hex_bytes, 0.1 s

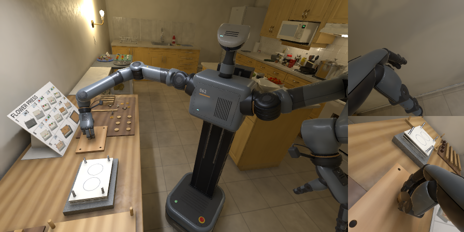R -437 638 760, -1 100 6, 32 6 -94, 20, tips 16 28 123, 25 65 125, 6 64 124, -13 41 58. L 444 432 251, 0 100 1, -42 -1 91, 96, tips 17 13 122, 29 -106 123, 6 -107 125, -18 -107 121. Camera 1548, 4 53 85, 100 -8 0

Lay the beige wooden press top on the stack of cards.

804806744800800800F2480A80D7FA8008008008007F47FC800800800800800800800800800000800800800800800800800800800800800800
